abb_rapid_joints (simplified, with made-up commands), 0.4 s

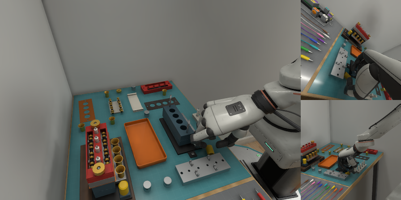R joints -34 -11 140 -71 44 69, 468 138 27, 5 -19 -98, 99 -8 7, 15, tips 24 41 154, 24 92 156, 9 62 105, -14 57 94, -30 56 85. Torso joints 415. Base. Camera 713 451 462, -13 -80 -59, -99 15 1
MoveAbsJ [-34.1,-10.8,140.2,-70.9,43.6,69.0], v10, fine, tool0;
g_MoveTo 14.8;
Set_thumb [24.1,40.9,154.5];
Set_index [24.3,92.2,156.5];
Set_middle [8.8,61.7,105.1];
Set_ring [-14.1,57.1,93.9];
Set_little [-30.5,55.5,84.8];
Set_torso [414.8];
Set_base [0.0,0.0,0.0];

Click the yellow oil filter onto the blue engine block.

MoveAbsJ [-34.2,-10.5,140.4,-71.5,43.2,70.0], v10, fine, tool0;
g_MoveTo 15.1;
Set_thumb [24.8,41.2,154.2];
Set_index [23.9,92.3,156.5];
Set_middle [8.7,62.0,104.9];
Set_ring [-14.2,57.1,94.3];
Set_little [-29.3,55.1,84.9];
Set_base [0.0,0.1,0.0];
